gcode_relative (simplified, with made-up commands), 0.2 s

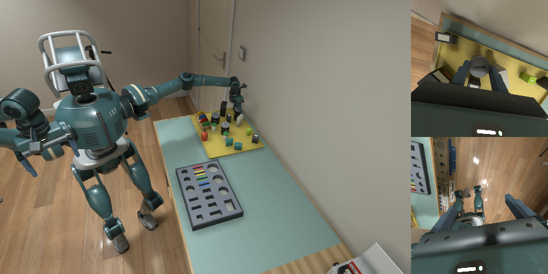R 354 -222 454, 0 0 -100, 0 -100 0, 110. L 202 846 97, 8 24 -97, 96 -29 1, 45. Base. Camera 1003 -220 984, -54 52 -66, 68 73 2

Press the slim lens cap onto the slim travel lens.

T1 G91 G1 X-1.3 Y-5.3 Z-2.4 A0.3 B-0.1 C0.0 S110.0
T2 G91 G1 X0.2 Y0.2 Z-6.4 A0.0 B0.0 C0.0 S33.4
